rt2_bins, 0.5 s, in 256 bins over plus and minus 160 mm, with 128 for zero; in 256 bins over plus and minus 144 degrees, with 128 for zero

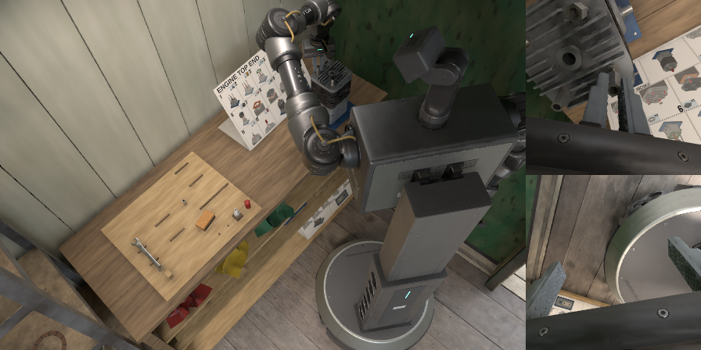R 106 -322 537, 0 0 -100, -97 26 0, 110. L 605 152 1126, 0 0 -100, 7 100 0, 12. Base. Camera -557 420 2332, 52 0 -85, -15 -98 -9

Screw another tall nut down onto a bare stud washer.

0 128 128 128 128 128 128 0 128 128 121 128 128 101 235 128 128 128
